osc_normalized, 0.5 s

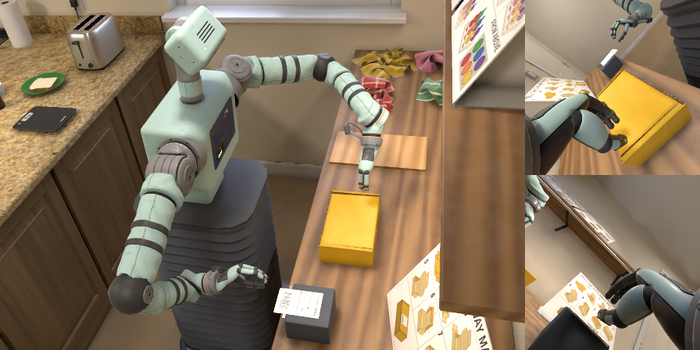R 258 -316 113, 93 6 -35, 35 2 94, 19, tips 13 23 104, 18 54 105, 3 56 105. L 472 85 127, 0 -1 -100, -1 100 -1, 20, tips 13 -23 105, 18 -56 105, 3 -56 105. Base. Camera 590 -1094 1162, -27 72 -64, 96 26 -11

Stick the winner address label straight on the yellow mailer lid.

[0.082, -0.138, -0.193, 0.001, -0.068, -0.058, 0.52, 0.001, 0.011, -0.003, 0.000, 0.006, -0.002, 0.000, 0.000, 0.000, 0.004, -0.004, 0.001, 0.000, 0.000, 0.000, 0.49, 0.000, 0.000, 0.000, 0.000, 0.000, 0.000, 0.000, 0.000, 0.000, 0.000, 0.000, 0.000]
